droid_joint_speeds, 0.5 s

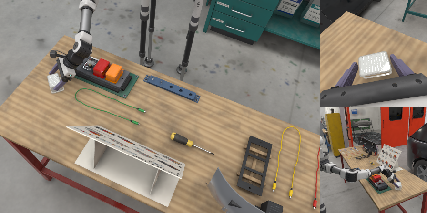R joints 76 88 -101 88 -137 66 82, 801 -433 42, 40 -59 -71, -82 -57 1, 85. Torso joints 671. Base. Camera 1458 122 1106, -52 -4 -86, -20 98 8

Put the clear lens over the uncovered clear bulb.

[0.00, 0.00, 0.00, 0.00, 0.00, 0.00, 0.00, 0.31, 0.000, 0.000, 0.000, 0.000]
